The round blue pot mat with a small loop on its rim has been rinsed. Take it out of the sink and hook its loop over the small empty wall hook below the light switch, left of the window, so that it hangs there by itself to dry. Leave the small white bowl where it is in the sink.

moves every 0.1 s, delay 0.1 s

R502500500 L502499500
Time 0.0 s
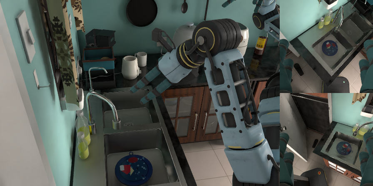C534 R592559480435553446440508580112t519434631i519566631m481566631r481434631e653592545 L511583388452571551556480580111t519566631i519434631m481434631r481566631e563606325

R502502500 L502502500
R502509500e500509500 L502509500e500509500
R502518500e500519500 L502518500e500519500
R502528500e501528500 L502527500e500527500
R502533500e501533501 L501532500e501532500
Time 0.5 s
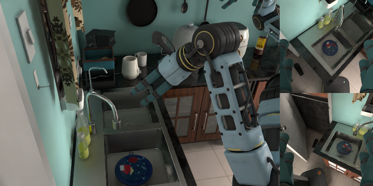C534 R592561480435553446440508580112t519434631i519566631m481566631r481434631e653594546 L511586388452572551556480580111t519566631i519434631m481434631r481566631e564609325

R501530500e502530501 L501530500e502529499
R502528500e501529500 L502528500e501528500
R502524500e499526499 L502524500e499525500
R502518500e497521499 L502517500e497520501
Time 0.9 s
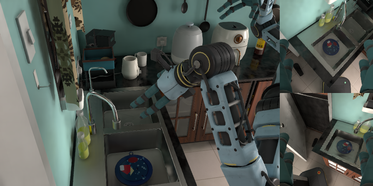C534 R592571480435553446440508580112t519434631i519566631m481566631r481434631e654604546 L511596388452572551556480580111t519566631i519434631m481434631r481566631e564619325

hold
hold
hold
hold
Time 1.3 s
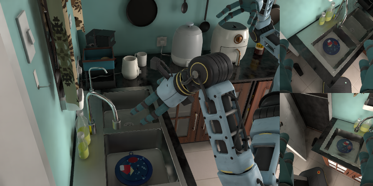C534 R592576480435553446440508580112t519434631i519566631m481566631r481434631e653609545 L511600388452572551556480580111t519566631i519434631m481434631r481566631e563624325

L502508501499503502500t500495500i500505500m500505500r500495500
L500518502497506504500t500488500i500512500m500512500r500488500
L498537503495511507500t500488500i500512500m500512500r500488500
L497551504493516510500t500496501i500504501m500504501r500496501
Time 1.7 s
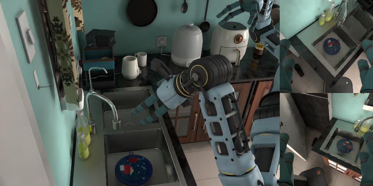C534 R592576480435553446440508580112t519434631i519566631m481566631r481434631e653609545 L511602388452571551558482579106t519561631i519439631m481439631r481561631e564625325

R502500500 L498564505491520512500t500488501i500519502m500519502r500481502
L499570506490522513500t500496500i500506501m500506501r500494501
L501573508489523514500t500486500i500521500m500521500r500479500e539534498
L502573510488523514500t500504499i500495498m500495498r500505498e539529499
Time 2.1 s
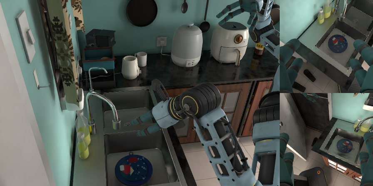C534 R592576480435553446440508580112t519434631i519566631m481566631r481434631e653609545 L509621390454570554574497567079t519548632i519453633m481453633r481547633e574637323

L503573512488523515500t500505499e537523500
L503573513488524516500e533518501
L504572515487525517500e529513501
L505571517486525517500e522510502
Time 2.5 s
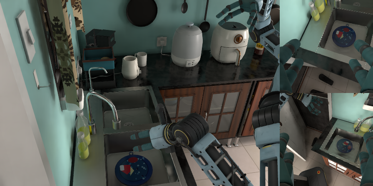C534 R592576480435553446440508580112t519434631i519566631m481566631r481434631e653609545 L509646394457570557588518544084t519551631i519451632m481450632r481549632e586646323

L505570521485525518500e515514506
L505570523485526519500r500501500e508512506
L504566526484527519500i500499500
L505563527483527519500
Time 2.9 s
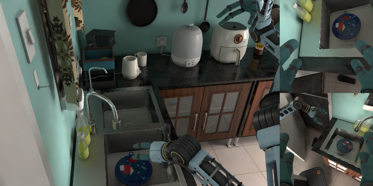C534 R592576480435553446440508580112t519434631i519566631m481566631r481434631e653609546 L510669400459571557590542513087t519552631i519449631m481449631r481552631e592650324

L506557527482527519500
L506553526481527520500
L505547526480527520500
L505542525480527519500
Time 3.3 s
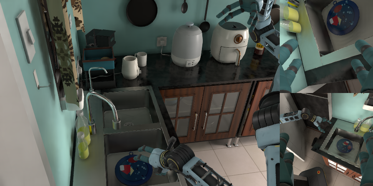C534 R592576480435553446440508580112t519434631i519566631m481566631r481434631e653609545 L512689409460573556577559477088t519552631i519448631m481449631r481552631e588649324

L504536524479526518500
L504532522479526518500
L503527521479526518500
L503524519479527518500
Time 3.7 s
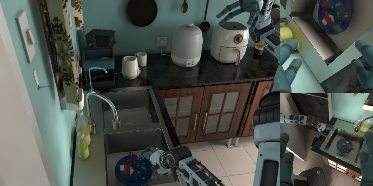C534 R592576480435553446440508580112t519434631i519566631m481566631r481434631e653609545 L513703418460577550551564443088t519552631i519448631m481449631r481552631e576647326

L502521518478527517500
L502519516478526517500
L502516516478526516500
L502514515478526516500
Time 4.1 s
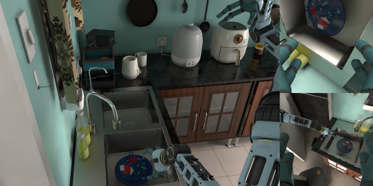C534 R592576480435553446440508580112t519434631i519566631m481566631r481434631e653609545 L514711424459580543518554417088t519552631i519448631m481449631r481552631e566649332

L502512515478527516500
L501511513478527516500
L501510513479527516500
L501509512479527516500
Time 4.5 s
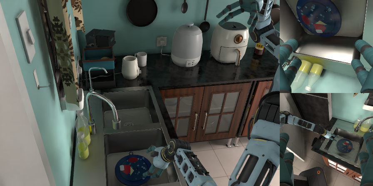C534 R592576480435553446440508580112t519434631i519566631m481566631r481434631e653609545 L514715429456582536482531407088t519552631i519448631m481449631r481552631e562653338

L501508511479527516500
L502507511478527516500
L501507510478526515500
L501506510478526515500
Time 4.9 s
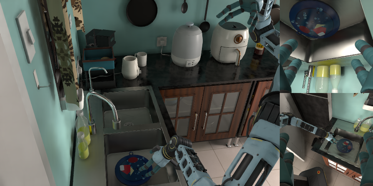C534 R592576480435553446440508580112t519434631i519566631m481566631r481434631e653609545 L514719432451582530450502413088t519552631i519448631m481449631r481552631e560656344

L501506509479526516500
L501506509479527516500
L501506509479527516500
L501505508478527515500
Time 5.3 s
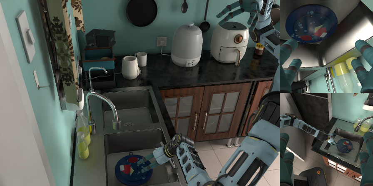C534 R592576480435553446440508580112t519434631i519566631m481566631r481434631e653609545 L514721436445579526429472435088t519552631i519448631m481449631r481552631e557659348

L501506508478526515500
L501505507478526515500
L502505507478526516500
L502504506478526516500
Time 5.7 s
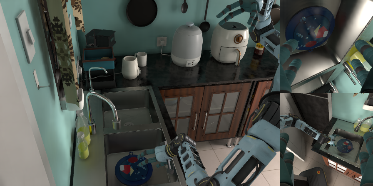C534 R592576480435553446440508580112t519434631i519566631m481566631r481434631e653609545 L514723438439575524422446469088t519552631i519448631m481449631r481552631e555660352

L503504505478525515500
L503504504479524514500
L503503503483519511500
L502502502488514508500
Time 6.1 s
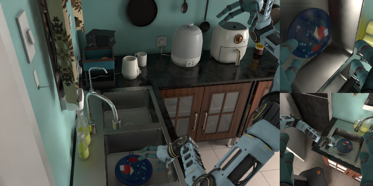C534 R592576480435553446440508580112t519434631i519566631m481566631r481434631e653609545 L514724440433570525429430507088t519552631i519448631m481449631r481552631e554660355

L501501501493508504500
L501500500
hold
hold
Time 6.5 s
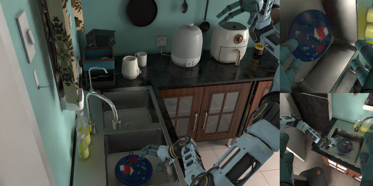C534 R592576480435553446440508580112t519434631i519566631m481566631r481434631e653609545 L514725441431568526436427524088t519552631i519448631m481449631r481552631e553660356

hold
hold
hold
L501499499
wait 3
L501506502499501499500t500495500i500504500m500505500r500496500
L501514504499503497500
L501528509497506494500t500495500i500504500r500496500
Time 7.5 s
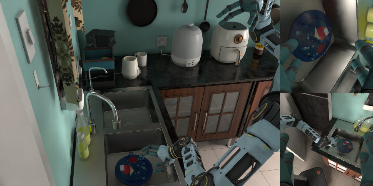C534 R592576480435553446440508580112t519434631i519566631m481566631r481434631e653609545 L514725441432568526436427524086t519551631i519448631m481449631r481552631e553660356

L502539514496508491500t500495500i500504500m500505500r500496500
L501547516496509490500t500495500i500505500m500505500r500495500
L501550515496509490500t500495500m500505500
L501549511497507493500t500495500i500505500m500505500r500495500
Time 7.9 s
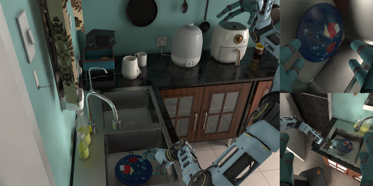C534 R592576480435553446440508580112t519434631i519566631m481566631r481434631e653609545 L515737445439575527432434532075t519544631i519453631m481455631r481547631e553663361

L500546507t500495500i500505500m500505500r500495500
L499542504t500495500i500505500m500505500r500495500
L497538502t500495500i500505500m500505500r500495500
L495531502t500495500i500505500m500505500r500495500
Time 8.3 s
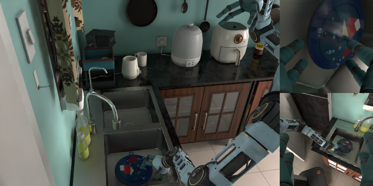C534 R592576480435553446440508580112t519434631i519566631m481566631r481434631e653609545 L514753448446579529430439538063t519538631i519459631m481461631r481541631e555668369

L493524503t500495500i500505500m500505500r500495500
L492516504501500501500t500495500i500505500m500505500r500495500
L491510505501500502500t500495500i500505500m500505500r500495500
L491505505502500503500t500495500i500505500m500505500r500495500
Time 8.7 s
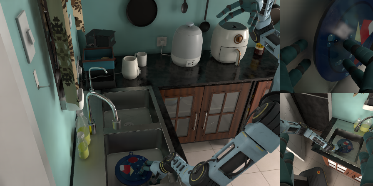C534 R592576480435553446440508580112t519434631i519566631m481566631r481434631e653609545 L512762449446579529431439538052t519532631i519464631m481466631r481536631e558671376

L492502504502500503500t500495500i500505500m500505500r500495500
L494500503502500503500t500501500i500505500m500505500r500495500
L496500502i500505500m500505500r500495500
Li500505500m500505500r500495500
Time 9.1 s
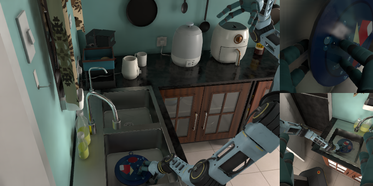C534 R592576480435553446440508580112t519434631i519566631m481566631r481434631e653609545 L509763451443576531433435536042t519528631i519469631m481471631r481531631e559672378

Li500505500m500506500r500499500
L500499500500500501500i500506500m500506500
Li500506500m500506500r500501500
Li500506500m500506500
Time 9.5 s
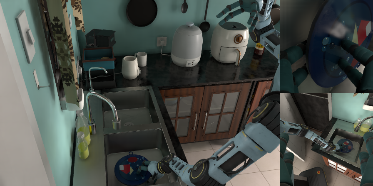C534 R592576480435553446440508580112t519434631i519566631m481566631r481434631e653609545 L508763451442576531433435536039t519530631i519475631m481477631r481528631e559672379

Li500506500m500506500
Li500506500m500506500
L500499499i500506500m500501500
L500499499501500501500i500506500
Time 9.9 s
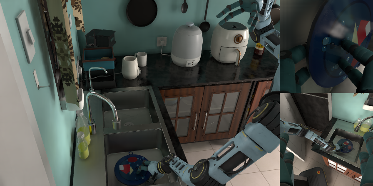C534 R592576480435553446440508580112t519434631i519566631m481566631r481434631e653609545 L508763452442575531434434536032t519530631i519482631m481484631r481529631e559672379

L500498500i500503500
L499496501501500502500t500490498i500515494m500516494r500484496
L497493502502500504500t500479494i500528484m500531484r500468488
L495490502503500506500t500473489i500535475m500538475r500459480
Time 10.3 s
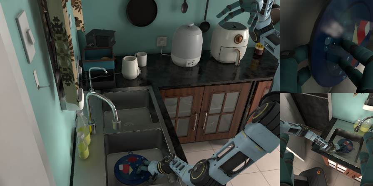C534 R592576480435553446440508580112t519434631i519566631m481566631r481434631e653609545 L508763452441574532435433535025t519529631i519488631m481486631r481528631e559673379

L495489502504500507500i500526482m500527482
L493485503505500509500t500479492i500520487m500521486
L492482503506500510500t500481493i500518488r500467482
L491477504507500512500
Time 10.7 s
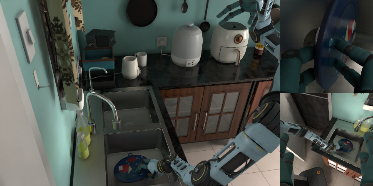C534 R592576480435553446440508580112t519434631i519566631m481566631r481434631e653609545 L506759453435568535440427532004t519520628i519500625m481499626r481519629e560673377

L491473504507500513500r500470483
L494466503507500514500
L498459501506500512500i500515491m500517489r500470482
L504451498505500508500i500513493m500515491r500469482
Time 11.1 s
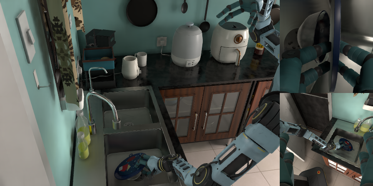C534 R592576480435553446440508580112t519434631i519566631m481566631r481434631e653609545 L503750454427556540451417527000t519518628i519502623m481502623r481518629e561673375

L508444495503500505500t500483492i500511495m500513493
L512442493501500502500i500509496m500511495r500469481
L514443492500500500500
L512453493i500508497m500511495
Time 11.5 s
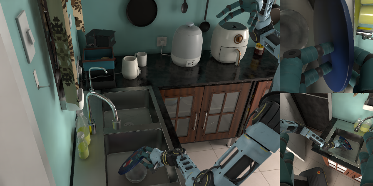C534 R592576480435553446440508580112t519434631i519566631m481566631r481434631e653609545 L505734453423549542457413523000t519519628i519504622m481503622r481518629e559669365

L510466495
L506480497500500500500t500482491i500507498m500510496r500468480
hold
hold
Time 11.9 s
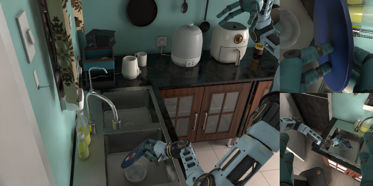C534 R592576480435553446440508580112t519434631i519566631m481566631r481434631e653609545 L508721452424550541456413524000t519519628i519504622m481503622r481518629e556664358

hold
Li500506499m500509497r500468479
hold
L501497498501500500500
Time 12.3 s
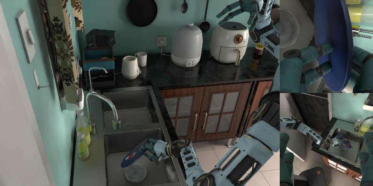C534 R592576480435553446440508580112t519434631i519566631m481566631r481434631e653609545 L508720452424550541456413524000t519519628i519504622m481503623r481517629e556664358

L502492494503501499500
L504483487508502497500t500481490i500505499m500509497r500467478
L506472478514503495500
L507463472518504493500
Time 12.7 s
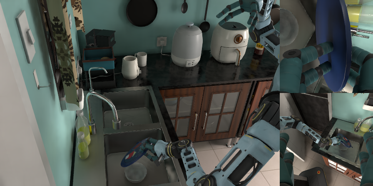C534 R592576480435553446440508580112t519434631i519566631m481566631r481434631e653609545 L509717449425549545455413520000t519518628i519503623m481502623r481517629e556662355

L509457468521504492500
L509454466522505492500i500505500m500509497r500467477
L510453466523505492500
L510454466523505492500
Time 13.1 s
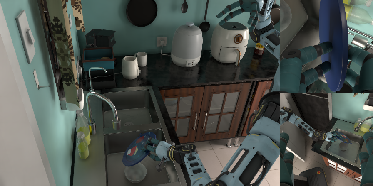C534 R592576480435553446440508579112t519434631i519566631m481566631r481434631e653609545 L511703439432544559447415502000t519518628i519502624m481502624r481517629e555648340

L510454467523505491500
L509457469523506491500i500509497r500467476
L506460472523506491500i500512494m500513494
L503464474523506491500t500486492i500516491m500517490r500470478
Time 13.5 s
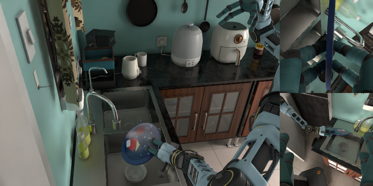C534 R592576480435553446440508580112t519434631i519566631m481566631r481434631e653609546 L514689428439533572439423484001t519514626i519497628m481497628r481514627e555624331

L500467476523505491500t500487493i500517489m500521487
L499470477524505491500i500518489r500473480
L498471478524505492500
L498471479524506492500
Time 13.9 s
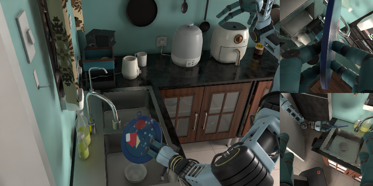C534 R592576480435553446440508580112t519434631i519566631m481566631r481434631e653609546 L514678421446520582430436469000t519514626i519497628m481496628r481513627e555606331

L497472479524506492500
L497472479523506491500
L497472479523505491500
L497472479523505491500
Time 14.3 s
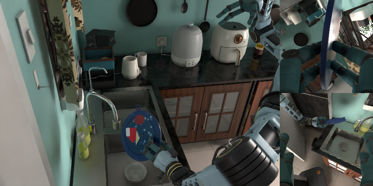C534 R592576480435553446440508580112t519434631i519566631m481566631r481434631e653609546 L513668414453503588422453459000t519514626i519497628m481496628r481513627e556600332

L498472479524505492500
L497472479524505492500t500487494m500522486r500473481
L498472479524505492500
L497471480524505492500
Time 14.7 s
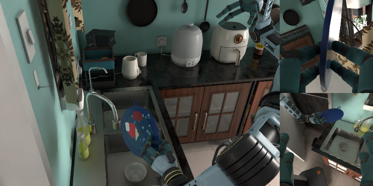C534 R592576480435553446440508580112t519434631i519566631m481566631r481434631e653609545 L512659407457484589415473454000t519514626i519497628m481496628r481513627e556598332

L497472480523505492500
L498472480523505492500
L498472480523504492500
L498472480524504491500
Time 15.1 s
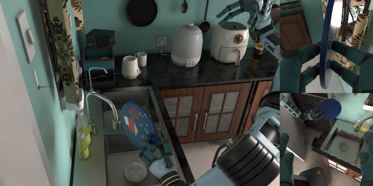C534 R592576480435553446440508580112t519434631i519566631m481566631r481434631e653609545 L511649400460466585411494455000t519514626i519497628m481496628r481513627e557599332

L498472480524504491500
L498473481523505492500t500488494m500523485
L498474482521504493500
L499478485517504494500
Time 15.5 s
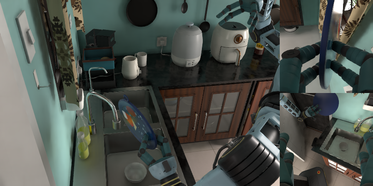C534 R592576480435553446440508580112t519434631i519566631m481566631r481434631e653609545 L510640393459449576409514461000t519514626i519497628m481496628r481513627e557599332

L499483489512502496500
L500488493507501498500
L501492496
L502495498502500500500
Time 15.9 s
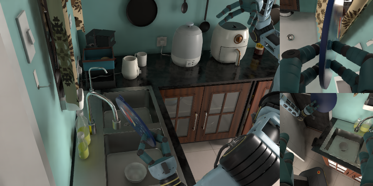C534 R592576480435553446440508580112t519434631i519566631m481566631r481434631e653609545 L509635389458442570409524466001t519514626i519497628m481496628r481513627e558598332

L502497499
hold
Lt500488495i500518489m500524484
hold
hold
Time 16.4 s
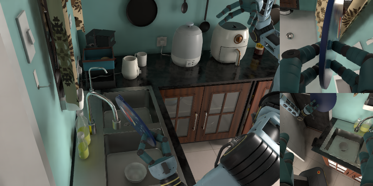C534 R592576480435553446440508580112t519434631i519566631m481566631r481434631e653609545 L509634389458441569409524466001t519514626i519497628m481496628r481513627e558597332

hold
hold
L502499501
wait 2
L496498500
L489496498
L475493495500501500500i500519488m500524483r500474482
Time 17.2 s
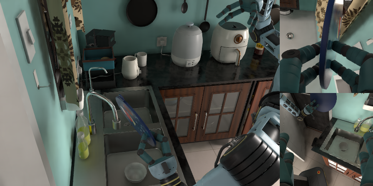C534 R592576480435553446440508580112t519434631i519566631m481566631r481434631e653609545 L509634389458441569409524466001t519514626i519497628m481496628r481513627e558597332

L462491493501502500500
L451489491
L444488490501502500500
L441487489501502500500
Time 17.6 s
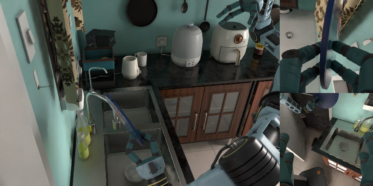C534 R592576480435553446440508580112t519434631i519566631m481566631r481434631e653609545 L498632387460440570408524468001t519514626i519497628m481497628r481513627e557600331

L442487489
L447489490501501500500
L455490492
L468492494
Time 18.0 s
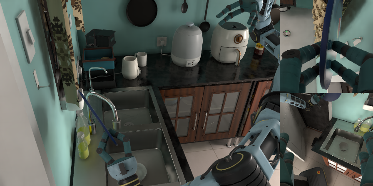C534 R592576480435553446440508580112t519434631i519566631m481566631r481434631e653609545 L478628384463439570407524471001t519514626i519497628m481497628r481513627e555611331

L480494496501499499500
L490496498
L496498499
hold
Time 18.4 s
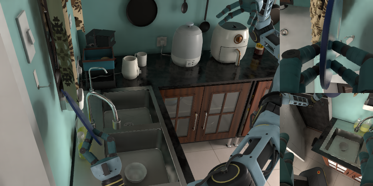C534 R592576480435553446440508580112t519434631i519566631m481566631r481434631e653609546 L469626382463439570407524472001t519514626i519497628m481497628r481513627e554619331

hold
L501498500
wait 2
Lt500489496m500524483r500473483
hold
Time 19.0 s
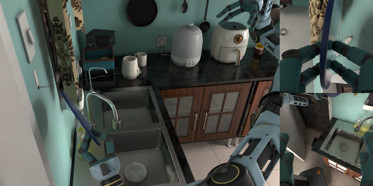C534 R592576480435553446440508580112t519434631i519566631m481566631r481434631e653609545 L468626382462439570407525472001t519514626i519497628m481497628r481513627e554620332

L502499501
L501498505t500488495m500524482
L499497510
L496496520
